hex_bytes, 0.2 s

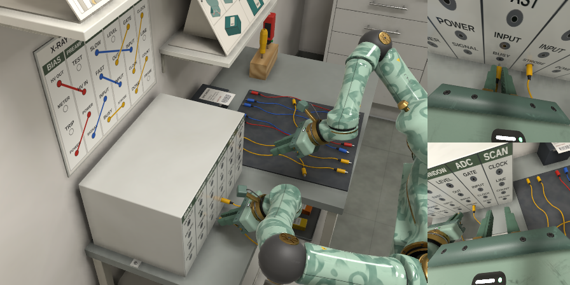R 180 867 1001, -71 64 29, 39 1 92, 26. L 30 998 852, -72 64 29, 38 1 92, 12. Base. Camera 1891, 0 65 76, 100 0 0

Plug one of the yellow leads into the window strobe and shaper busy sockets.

800800800800800800C4384C7FC84A800800800FF5800800800
